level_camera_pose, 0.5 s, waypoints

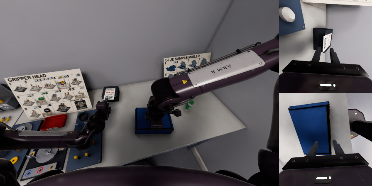R 73 489 211, 0 100 8, 1 8 -100, 50. L -222 521 370, -6 38 92, -2 -93 38, 30. Base. Head 0 49. Camera 624, 0 75 66, 100 0 0
R518622303500600508501508400050 L445630343494538592498407538030 B500500500 E500500

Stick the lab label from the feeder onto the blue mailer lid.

L443636354493538592497407538030
